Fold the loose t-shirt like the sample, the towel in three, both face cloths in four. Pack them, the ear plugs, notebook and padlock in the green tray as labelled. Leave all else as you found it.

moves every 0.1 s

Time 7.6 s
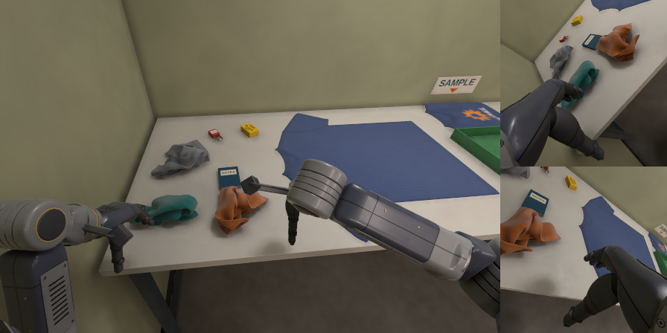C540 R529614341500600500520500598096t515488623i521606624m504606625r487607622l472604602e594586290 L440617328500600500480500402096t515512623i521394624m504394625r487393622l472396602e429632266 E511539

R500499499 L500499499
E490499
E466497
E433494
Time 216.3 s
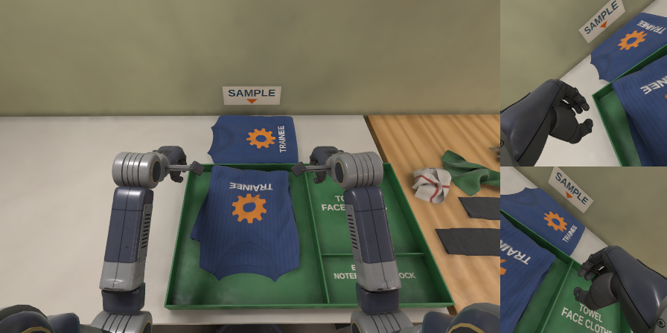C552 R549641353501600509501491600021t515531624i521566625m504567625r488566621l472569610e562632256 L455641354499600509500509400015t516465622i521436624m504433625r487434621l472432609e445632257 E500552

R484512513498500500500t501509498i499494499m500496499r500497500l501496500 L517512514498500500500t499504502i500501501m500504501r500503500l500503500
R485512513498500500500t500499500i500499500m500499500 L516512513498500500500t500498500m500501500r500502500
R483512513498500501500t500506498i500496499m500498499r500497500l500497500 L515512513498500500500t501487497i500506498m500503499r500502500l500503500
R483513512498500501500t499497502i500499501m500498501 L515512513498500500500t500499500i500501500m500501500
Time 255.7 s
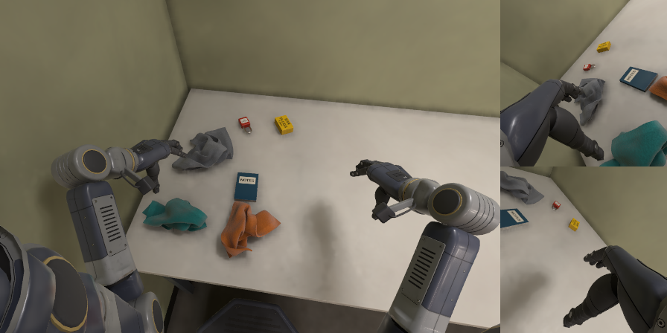C555 R575635324499599513479487597096t515487623i521605625m504606625r487607621l472605602e558633236 L450635341507599512453514413096t515512623i521394624m504394625r487394622l472395602e450632254 E508555

B533501499
B522501499
B510501500
hold
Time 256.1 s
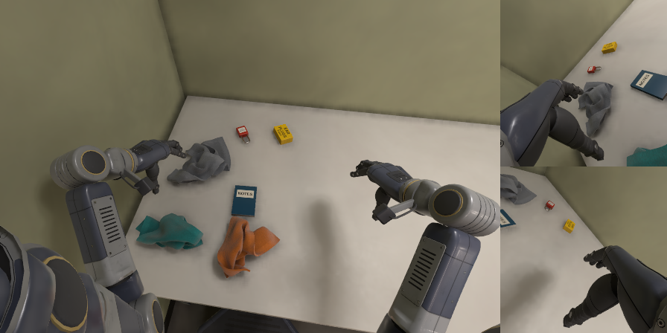C555 R575635323499599513479487597096t515487623i521605625m504606625r487607621l472605602e558632234 L450635340507599512453514413096t515512623i521394624m504394625r487394622l472395602e449632252 E508555

hold
hold
hold
hold
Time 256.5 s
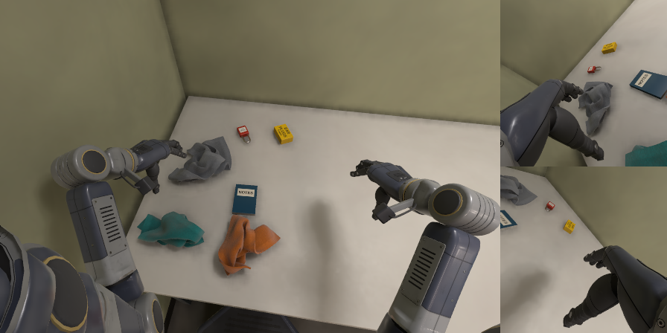C555 R575635324499599513479487597096t515487623i521605625m504606625r487607621l472605602e558633237 L450635342507599512453514413096t515512623i521394624m504394625r487394622l472395602e450633256 E508555

hold
hold
hold
hold
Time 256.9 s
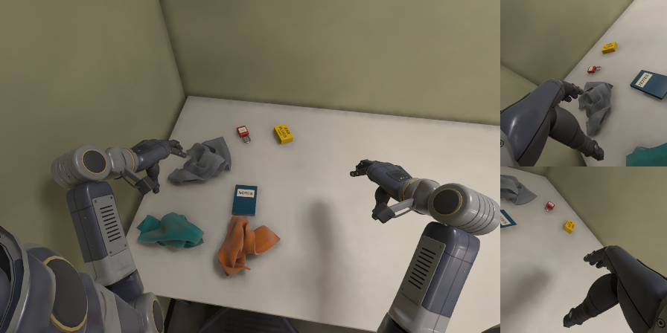C555 R575635324499599513479487597096t515487623i521605625m504606625r487607621l472605602e558633236 L450635342507599512453514413096t515512623i521394624m504394625r487394622l472395602e450633255 E508555

L501502506499499500500t500499501i500502501m500502501r500501500l500501501
L502505513498498501500t500496502i500506502m500503501r500506500l500505503
L503508520498498501500t500485504i500511503m500505501
L504509524498497501500t500495501i500504501m500504500
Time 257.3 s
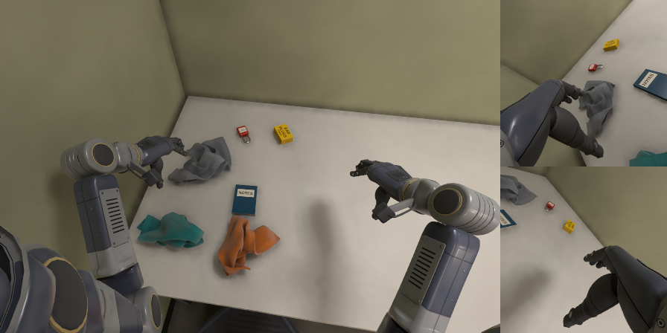C555 R575635324499599513479487597096t515487623i521605625m504606625r487607621l472605602e558633237 L451638347506599510455511412093t515507625i521401626m504397626r487399622l472399604e448632259 E508555

L504510526497496502500t500497500i500500499m500504500r500504500l501504502
L505510526497496502500t500497499i500500498m500507500r500508500l501504502
L504510527497497502500t500493500i500503498m500510500r500504500l500504502
L504510527497497502500t500494499i500504498m500511500r500506500l500504502
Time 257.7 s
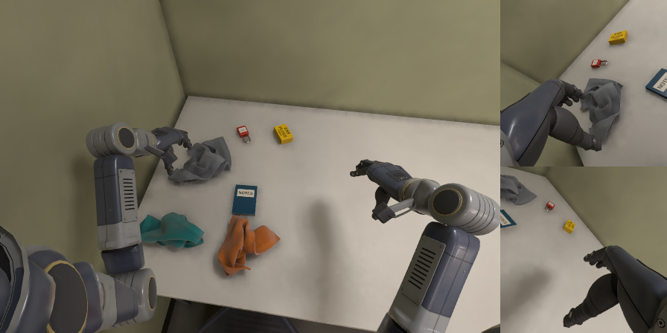C555 R575635324499599513479487597096t515487623i521605625m504606625r487607621l472605602e558633236 L453642359503600505459505409078t515499626i521407626m504405626r487405622l472404607e445631268 E508555

L505510526497496501500t500494499i500507499m500504500l500504502
L504510526497496501500t500492499i500506500m500505500r500507500l500508502
L504510526497496502500t500492500i500505500m500505500r500510500
L504510526498497502500t500497500i500505500r500510500l500504500
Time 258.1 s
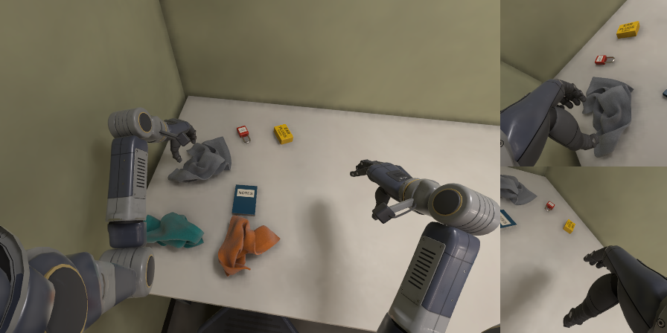C555 R575635324499599513479487597096t515487623i521605625m504606625r487607621l472605602e558633236 L455647371500600499465499406062t515490625i521414625m504413626r487413622l473415610e443627278 E508555

L503508521499497501500t500497500i500505500m500505500r500504500l500500499
L503505514499498501500t500497500i500505500m500505500r500503500l499498499
L501502506m500505500l499497498
L500500501t500495500i500503500m500502500l499500498
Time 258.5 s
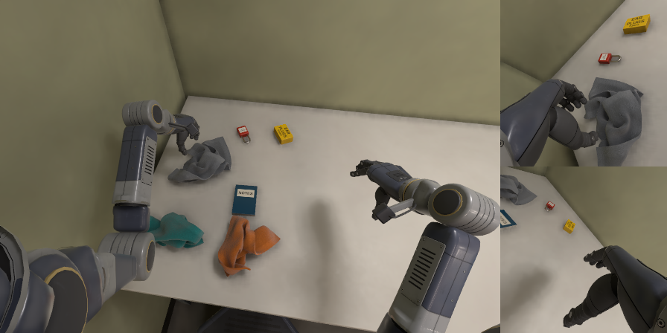C555 R575635324499599513479487597096t515487623i521605625m504606625r487607621l472605602e558633236 L456650378499600496467496406052t515487625i521420625m504420626r487419622l473418611e442625283 E508555

L500499499t501486498i500508499m500504499
Lt500500499i500501500m500500499l500501499
Lt500504500i500498500l500499499
hold
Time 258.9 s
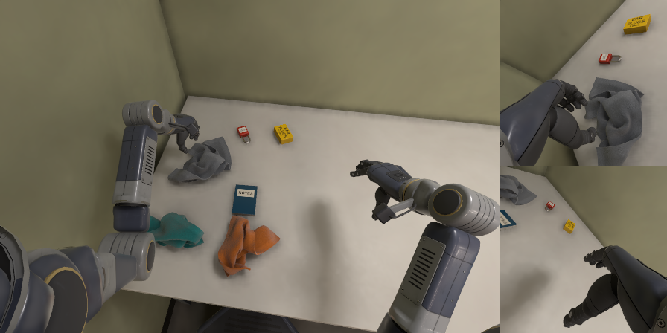C555 R575635324499599513479487597096t515487623i521605625m504606625r487607621l472605602e558633236 L456650378499600497467497406046t515483624i521422625m504421625r487420622l473418610e442625283 E508555

hold
hold
hold
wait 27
L497500498498498500500m500501500l500501500
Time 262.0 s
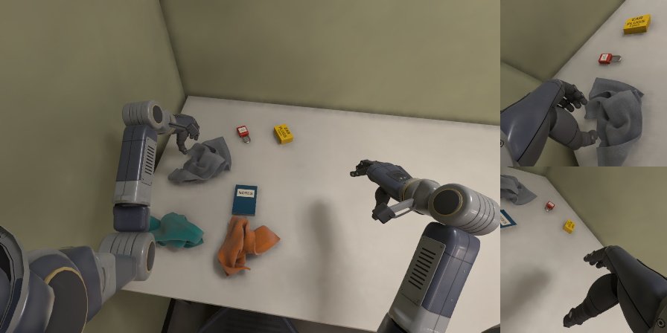C555 R575635324499599513479487597096t515487623i521605625m504606625r487607621l472605602e558633236 L455650378499600497468496405050t515486624i521421625m504420625r487420622l473418609e442625283 E508555

L494501497496495500500t500499500m500499500r500501500l500502500
L491502496495493500500t500495500i500502500m500501500
L489503495494492501500t500498500m500502500r500502500
L488505494493491501500t500495499i500503500m500501500
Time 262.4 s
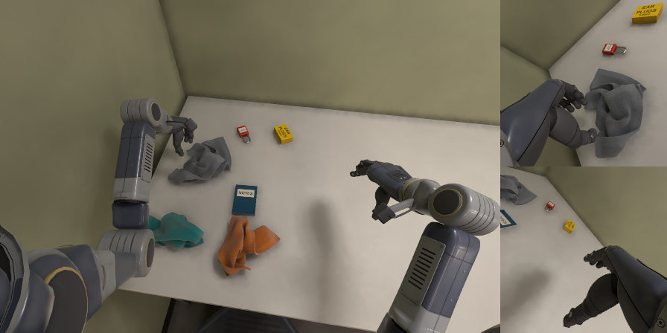C555 R575635324499599513479487597096t515487623i521605625m504606625r487607621l472605602e558633236 L451652376499599488478488403046t515483624i521423625m504422625r487421622l473420609e442624285 E508555

L488506495493490501500t499500500i500501500m500502500r500502500l500502500
L489507495492490501500t500497500i500502500m499500500
L490508495492491501500t500501500i500501500m500502500r500502500
L491510495493491501500t500497500i500502500m500500501
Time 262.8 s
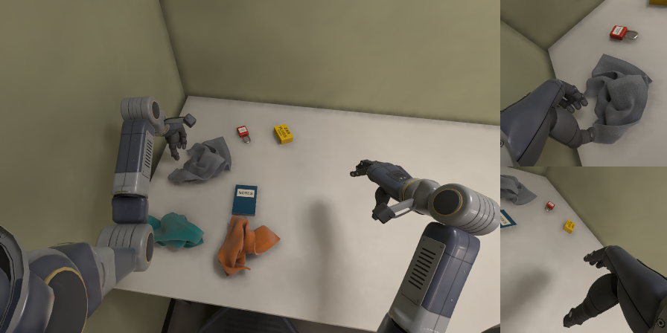C555 R575635324499599513479487597096t515487623i521605625m504606625r487607621l472605602e558633236 L446655374500597476493476403042t515481624i521424625m504423625r487423622l473421609e442623287 E508555

L491510496493491501500t500501500m500502500l500501500
L491510496493491501500t500496500i500502500m500501500
L492510496493491500500t500501500i500501500m500503500r500501499l500502500
L493511495493491500500t500497500i500502500m500501500l500501500
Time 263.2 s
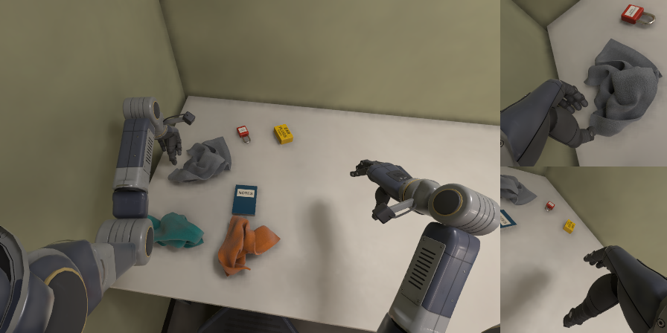C555 R575635324499599513479487597096t515487623i521605625m504606625r487607621l472605602e558633236 L443660372504594466507465406039t515479624i521426625m504425625r487425621l473423609e442622289 E508555

L493512495493491500500t500502500i500499500m500501500r500501500
L493514496493491500500i500499500
L494515496493491499500
L496513497495492499500
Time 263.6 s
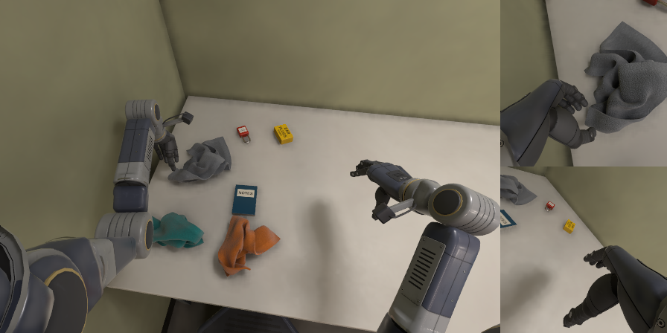C555 R575635324499599513479487597096t515487623i521605625m504606625r487607621l472605602e558633236 L440667370510589457519455413040t515481624i521426625m504425625r487425622l473423609e441620292 E508555

L497509498496495500500
L499505498498497500500
hold
hold
hold
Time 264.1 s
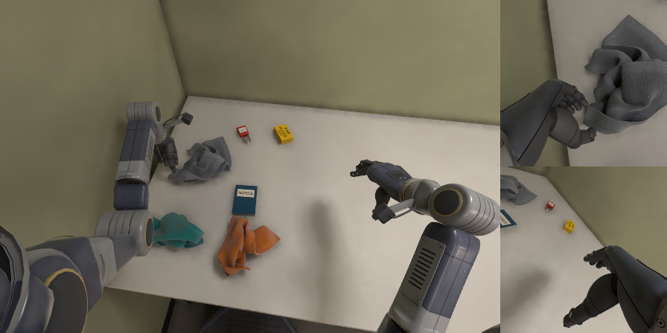C555 R575635324499599513479487597096t515487623i521605625m504606625r487607621l472605602e558633236 L440669370512588455522453414041t515481624i521426625m504425625r487425622l473423609e441619293 E508555

hold
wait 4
L503493501502503500500t500498500i500501500l500501500
L506486504504505501500t500493500i500503500m500502500r500501500
L510480507507507501500t500498500i500501500m500501500l500501500
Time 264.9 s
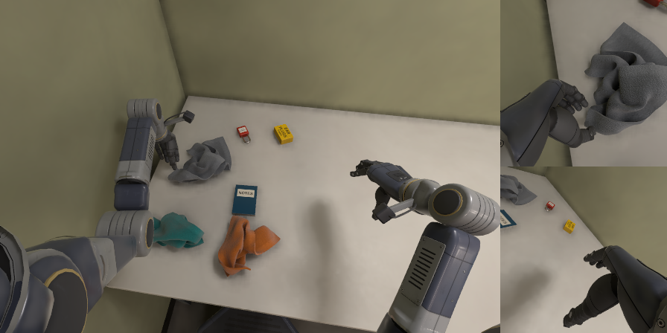C555 R575635324499599513479487597096t515487623i521605625m504606625r487607621l472605602e558633236 L442665371509590458518457411035t515477624i521427625m504426625r487426622l473424609e442619293 E508555

L514478509508510501500t500493499i500504500m500503500r500502500l500502500
L516481511509511502500t500502500i501500500m500501500
L516486513509510501500l500501500
L517493514508510500500i500499500
